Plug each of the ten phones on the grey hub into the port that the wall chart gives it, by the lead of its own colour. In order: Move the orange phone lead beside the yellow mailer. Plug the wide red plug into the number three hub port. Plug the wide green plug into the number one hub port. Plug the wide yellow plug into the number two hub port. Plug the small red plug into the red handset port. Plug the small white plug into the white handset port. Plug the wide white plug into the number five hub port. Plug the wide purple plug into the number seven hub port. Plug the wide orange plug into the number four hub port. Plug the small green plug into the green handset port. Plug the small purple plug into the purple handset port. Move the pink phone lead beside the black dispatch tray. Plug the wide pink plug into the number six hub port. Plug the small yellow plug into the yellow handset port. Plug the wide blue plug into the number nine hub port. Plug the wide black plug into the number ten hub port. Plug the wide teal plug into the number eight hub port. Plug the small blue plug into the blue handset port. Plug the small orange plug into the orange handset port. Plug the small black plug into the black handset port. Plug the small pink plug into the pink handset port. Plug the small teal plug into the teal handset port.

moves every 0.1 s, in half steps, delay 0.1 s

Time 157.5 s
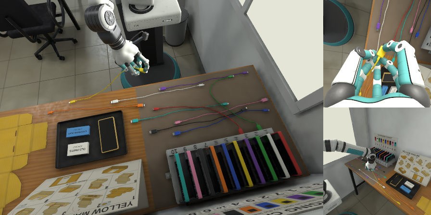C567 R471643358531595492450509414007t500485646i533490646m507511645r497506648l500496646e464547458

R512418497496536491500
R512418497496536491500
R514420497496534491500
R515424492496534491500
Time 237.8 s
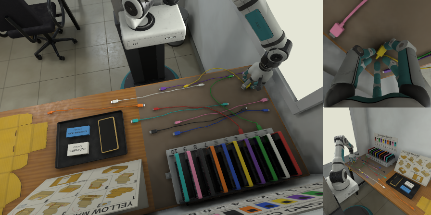C567 R613689365505600503474499597021t500483647i538489647m511515647r489516647l480494647e534572402

R502518508501500498500t500504499i486504499m497496499r503495499l506501499
R500518508502500500500t500501499i484504498m499499499l504501499
R500520508i484504498
R502520508503498497500i483505498
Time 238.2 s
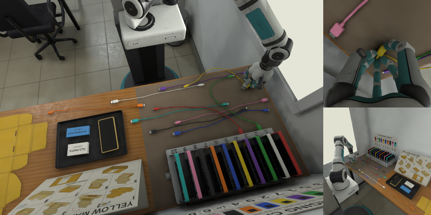C567 R613689365502600501473500596014t500485647i538489648m509512647r491512647l487495647e534572403

R502520508503498497500
R502520510503498497500i482505498
R502520510503498497500i481505498
R500522508503498497500t500503498i488503495m497495497r504496497l504501498
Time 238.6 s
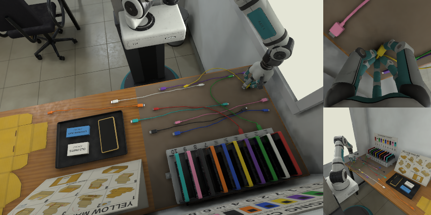C567 R613689365500600499472501596014t500485647i537489650m508513647r491511647l488496646e535573403

R500522508503498497500t500506497i484504493m495492495r506493495l508503496
R502522508503498497500t500506497i484504493r506493495
Rt500506497i482505494m496492495r506492495l508503495
R498518507m496493496
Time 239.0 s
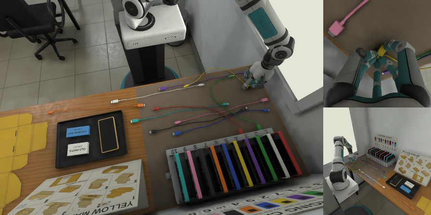C567 R614689365498600498471501596008t500487645i535489647m506509645r493510646l491497645e536574404

Rt500506497i482505495m496493496r506492494l508503495
Rm496494496r506491494
Rt500506497m496493496l509503495
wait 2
R498512507t500502498i484505496m498497497r504494495l506502496
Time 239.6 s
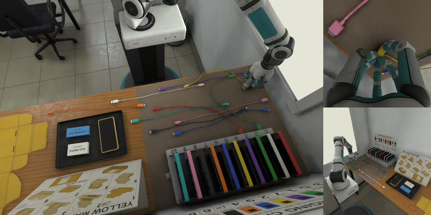C567 R614689365499600498471501596005t500488645i535489646m505507644r494509646l491497645e536574404

R498508507t500488501i493502499m508510502r495507500l490497501
R497506505505500495500t500473502i504498500m518524503r484522501l473492502
Rt500470502i508497501m519526503r482526502l468490502
R499506504504500493500t500477500i510497501m517523501r484522501l473492501
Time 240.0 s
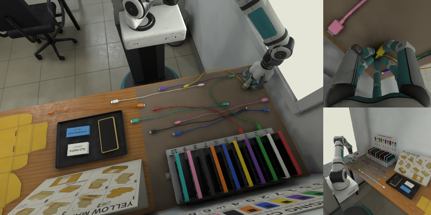C567 R614689366500600499471501596046t500466647i535488645m517524646r482524646l472491647e535573404

R499504502504500493500t500489500i510498502m509512500l485495500
R494504501505500495500i510498502l494498500
R494502501505498495500t500499500i509498502
R496500501505498495500i507498502
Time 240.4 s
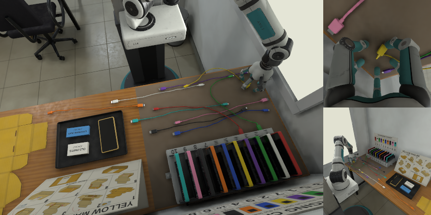C567 R614689366503600501470499596073t500455647i544486646m526536646r474536646l458486647e534572403

R498496500503500495500i500500501
R496496501503500495500i497501500
R496496501i496501499
R496496501503500497500i496501499
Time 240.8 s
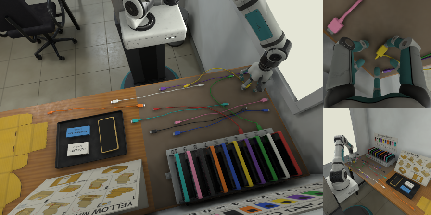C567 R614689366506600504470498595074t500455646i545486647m526536646r473536646l458486647e533571403

R498496500503500495500
R498496500
R498496500501500498500
R499496502503498497500
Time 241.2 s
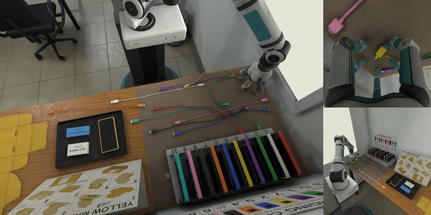C567 R614689366508600505470497595074t500455646i543486647m526536646r473536646l458486647e532571402

R496496501503498495500
R496496501
hold
hold
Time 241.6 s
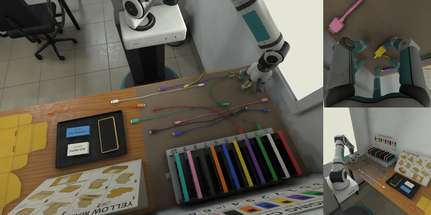C567 R613689366510599507469496595074t500455646i543486647m526536646r473536646l458486647e532570402

hold
R498500500
R498502500
hold
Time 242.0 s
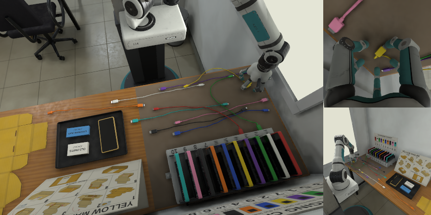C567 R613689366510599507469496595074t500455646i543486647m526536646r473536646l458486647e532570402

R499500502
hold
hold
R499490502
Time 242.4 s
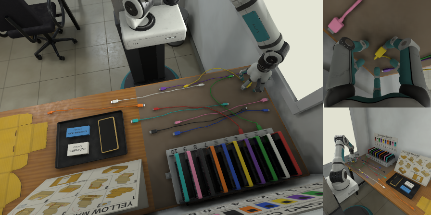C567 R614689366510599507469496595074t500455646i543486646m526536646r473536646l458486647e532570402

R499480502500502500500i499500500
R505480503500506500500
R512490505500510500500
R509504504
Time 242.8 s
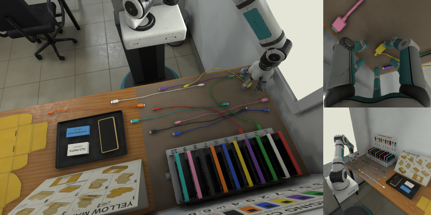C567 R615686366510599507473496596074t500455646i542486646m526536646r473536646l458486647e532570402

R502514501
R498514500
R499510502
R499510502i501499501
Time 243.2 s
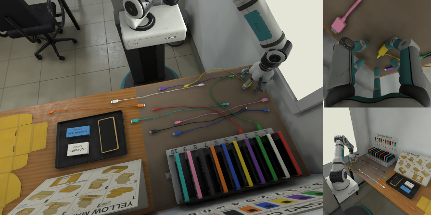C567 R616688366510599506474497596074t500455646i542487646m526536646r473536646l458486647e533571402

hold
hold
Ri502498502
Rt500501500i501499502m499499500r501499500l502501500
R499508504500498500500t500505500i498500502m497496500r503496500l505502500
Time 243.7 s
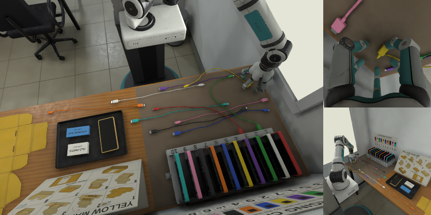C567 R616689366509599506474497596074t500455646i542487645m526536646r473536646l458486647e533572402

R499510504
R499510504499498502500t500505500i497500501m497496500r503496500l505502500
R497512505499496502500t500505500m497496500r503496500l505501500
R498512507499496502500t500505500i496500501m497496500l505501500
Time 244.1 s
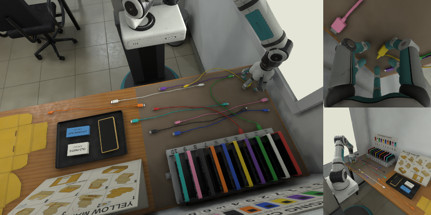C567 R616689366506600504472498596063t500461646i541488646m523532646r476532646l463488647e534572403

R498512507499498502500t500505500m497496500r503496500l505501500
R499510504500498502500t500505500m497496500r503496500l505502500
R499510504500496502500t500505500i497501501m497496500l505502500
R499512506498496500500t500505500i497501501m497496500r503496500l505502500
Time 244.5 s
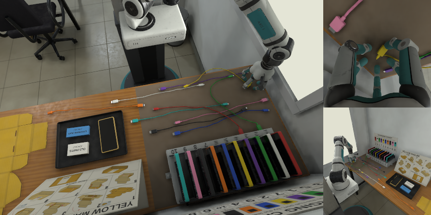C567 R615689366503600502471499596053t500466646i540487646m520528646r479529646l468489647e535573403

R499512506498496500500t500505500m497496500r503496500l505502500
R499512506499496502500t500505500m497496500l505502500
R499512504500498502500t500505500m497496500r503496500l506502500
R497512505500498502500t500505500m497496500r503496500l506502500
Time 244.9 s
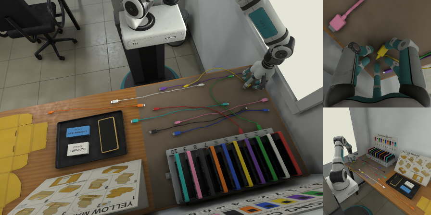C567 R615690367499600498468501595041t500473646i541487646m516523646r482524646l474492647e536574404

R497512505499496502500t500505500m497496500l506502500
R497512505499496502500t500505500i496501501m497496500r503496500l506502500
R499512504500498502500t500505500m497496500r503496500l506502500
R499512504t500505500m497496500r503496500l506502499
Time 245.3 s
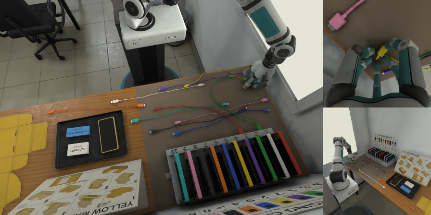C567 R615690367496600496466503594030t500479646i540487646m513518647r485520647l481494647e538576405

Rt500505500m497496500r503496500l506502499
Rt500505500i500499500m497496500r503496500l506502499
Rt500505500m497496500r503496500l505501500
Rt500505500m497496500r503496500l505501500
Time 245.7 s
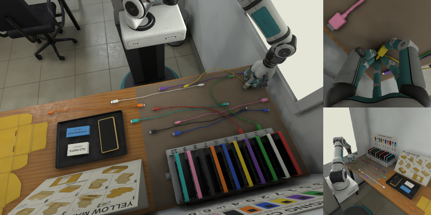C567 R615690367495600495466503594018t500485647i541487646m510514647r489515647l487496646e538576405

R497510503t500505500i501499501m497495500r503496500l505501500
Rt500505500i502499501m497495500r503496500l505501500
Rt500506499m496495499r503496500l506502501
Rt500507499m496495499r503495500l507502502
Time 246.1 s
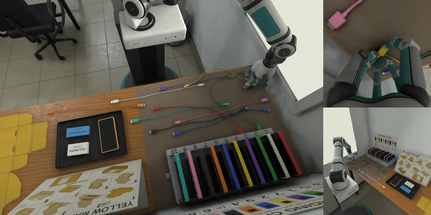C567 R616690367496600496466502594009t500489648i543486646m508510648r492512647l491497647e538576405

Rt500507498m495493501r503495499l508502500
Rt500508498m494493501r504493499
Rt500510498m493492498r505491500
Rt500510498i497501501m498498497l503500499
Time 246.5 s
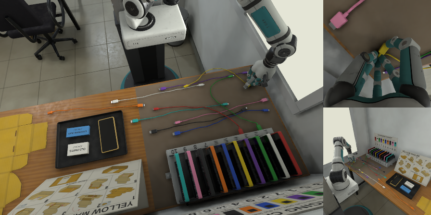C567 R616689367497600497466502594005t500490650i544486646m506506651r493511649l493498651e537575405

Rt500503498i470510501m503506497r500499497l493497497
R494516499t500496496i467511500m502507495r498500495l492497495
R494516501t500494495i465511498m500505493r498500494
R499520506t500497496i463511492l500499497
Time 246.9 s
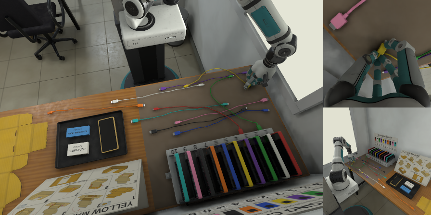C567 R615689367496600496466502594007t500490650i537489651m508509648r493511650l489497649e537575405

R500522508t500500497i461512488m499500500l502500500
R500522508t500506498i474507489m499499500r503496497l505501498
R502516510503498497500t500510496i472508485m495493497r507490494l510503494
R505504511500498502500t500513495i471509482m492488492r511486491l515505490
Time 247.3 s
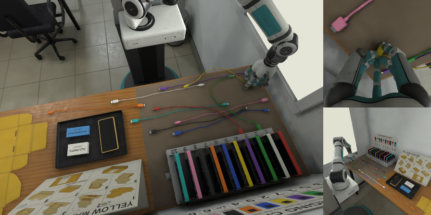C567 R615688366494600494466503594007t500489645i520494651m507511644r493509645l488496646e538576406

R501486506497500505500t500511494i480506486m491488492r510487491l517505489
R497474503494500508500i481505488
R497468503492500508500i487504491
R499468502492500508500t500507496i488504492m492492494r508490492
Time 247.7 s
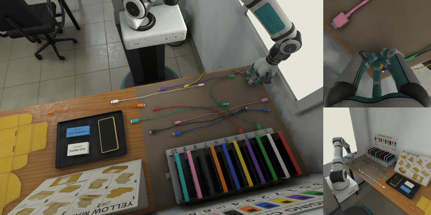C567 R616686368489599491465504594000t500494644i512496645m506506643r496505644l488497645e539576407

R499478502494500508500t500495503i500500502m501504504r498504503l501500501
Rt500496502i501500501m501505503r499503502l501500500
Rt500498500i498501499m500502500r500500501l503501498
R498498500t500497502i498501500m499500501r499502501l502501500
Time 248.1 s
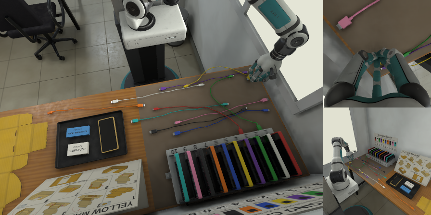C567 R616682368484598487465507593005t500491645i514495647m508510646r494508646l487496647e539576408

Rt500496502i499501500m500501501r498502501l501500500
R493494506503500495500t500492502i502500500m502504501r496505501l497499500
R487488514508498490500t500490501i505499500m504506500r495507500l495498499
R484484518511498487500t500489500i509497500m505508500r494509500l491497499
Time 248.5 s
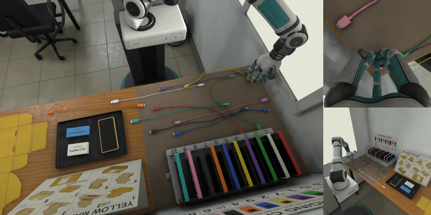C567 R615681369488599490465505593014t500484647i515495646m509512646r491512647l485495647e537573409

R482484519511498487500t500489500i511496500m506510500r493510500l489497500
R482484519511498487500t500489500i512496500m507510500r493511500l488496500
R484484520513496485500t500488500i512496500m507510500r492510500l488496500
R487488515510498489500t500488500i512496500m508510500r493510500l488496500
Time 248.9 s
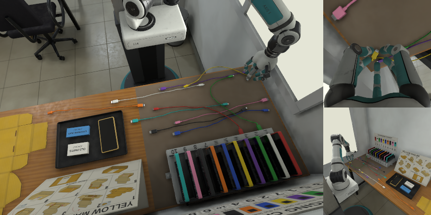C567 R612679372497600497463502593038t500473647i525492646m515522646r485522646l475492646e532567409

Rt500491500i509497500m506508500r494508500
hold
Rl497499500
hold
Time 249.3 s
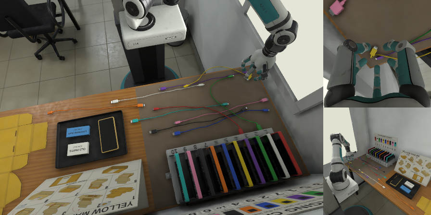C567 R611678374500600500463500593059t500462647i535488646m522530646r478530646l465488646e530564409

hold
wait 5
R486500512500510498500t500502500i498501500m499499500r501499500l501500500
R474502521500522498500t500505500i496502500m498497500r503497500l504501500
R464504528500530500500t500505500
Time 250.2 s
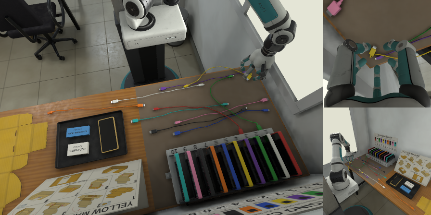C567 R610678375500600500468500595059t500463647i535489646m522531646r478531646l464488646e529563409

R460506530500534500500t500505500i496501500m498497500r502497500l504502500
R461506532500536500500t500505500i495501500m498497500r502496500l504502500
R461504534500536500500m498497500r502496500l504501500
R459506535500536500500m498497500r502496500l504501500
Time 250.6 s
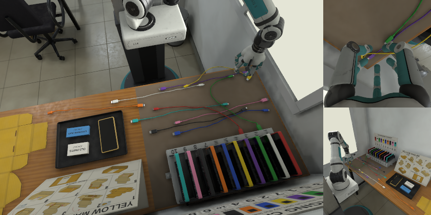C567 R601680383500600500497500600047t500470647i530490647m519527646r481526646l469490646e523557414

R459506533500536500500t500502499i498501499r501499499l502500499
R458504531500536500500t500506497i492503497m496494497r504494497l507502497
R461506532500536500500t500499500i499500500m499499500r501499500l501501500
R461506532500534500500t500502500i498501500m498498500r502498500l502501500
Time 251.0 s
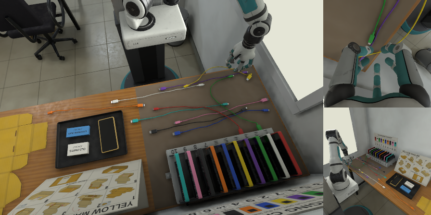C567 R593681389501600499521501598039t500474645i525492645m517523645r483522645l474491645e520553416

R464504529500532500500t500503499i495501498m497496498r503496498l505502498
R472502521502524500500t500498501i502499501m500501501r499501501l499500501
R481502513502516500500t500497501
R489500507500508502500m502503502
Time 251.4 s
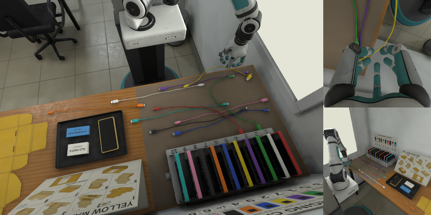C567 R586683394501600500542500591039t500472646i525492646m516522646r484522646l474492645e515550419

Rr499502501l498499501
R500498500500500500500
hold
hold
hold
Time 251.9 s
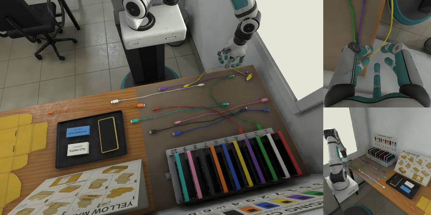C567 R586683395500600500543500590042t500471646i527491646m517524646r483523646l473491646e516550419

R469510508t500503500i497501500m499497500r502498500l503501500
R442520514t500505500i496502500m498496500r503496500l504501500
R435522514i496502500
R445520511t500504500i496502500m497496500r503496500l504501500
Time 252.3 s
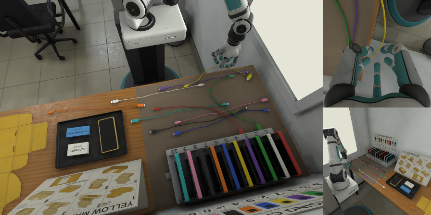C567 R577686397500600500543500590035t500475647i524492647m515521646r485521646l476492646e512548420

R467524508t500503499i495501498m497496498r503496498l504502498
R487526505t500509496i487504494m492489494r508489494l513504494
R498526500t500501500i499500500m499499500r500499500l501501500
R498524500t500503498i496501498m497496498r503496498l504501498
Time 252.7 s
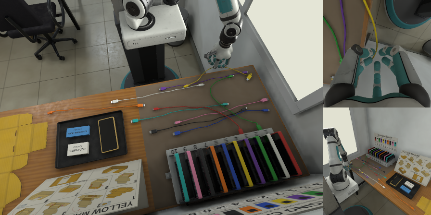C567 R573692398500600500543500590018t500482644i516495643m510513643r490513643l484495643e514549419

R498518500t500496502i506498503m503505503r496505503l495498503
R498512500i504499502
Rt500497502
R498500500
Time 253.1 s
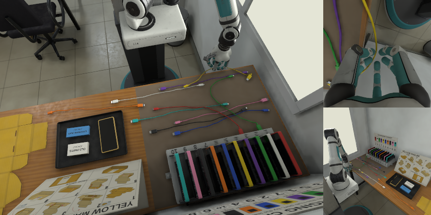C567 R573695398500600500543500590027t500478646i521493646m512517646r487518646l480493646e516550418

Rl499500501
hold
Rt500502500i499500500m500499500l500500501
Rt500505500i496501500m498497500r502497500l504501500
Rl505502500
Rt500505500i496501500m498497500l505502499
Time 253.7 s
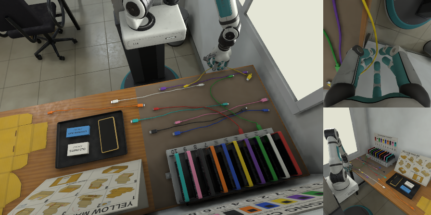C567 R573695398500600500543500590025t500480647i519494646m512517646r487517646l480493647e516550418

Rt500505500i496501500m498497500r503497500l505502500
Rt500505500i496501500m498497500r502497500l505502500
Rt500505500i496502500m497497500r502497500
Rt500505500i495502500m497497500r503496500l505502500
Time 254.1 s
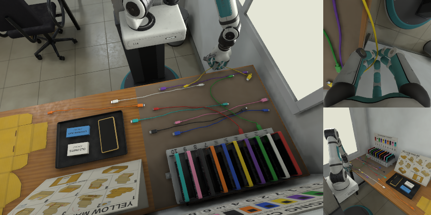C567 R573695398500600500543500590015t500487647i515495647m510513646r490514646l486496647e516550418

Rt500505500i495502500m497496500l506502500
Rt500506499i494501499r503496500
Rt500507499i493501499m497496500r504495499l508502500
Rt500508499i492501499m497496500r504494499l509502501
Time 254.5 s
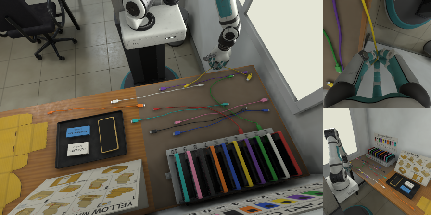C567 R573695398500600500543500590010t500489648i513497648m507510647r491513648l489497648e516550418

Rt500504498i491502500m497495500r505493498l510503499
Rt500503498i494500499m496494502r502496498
Ri496500497m496493501l510502496
Rm495492499
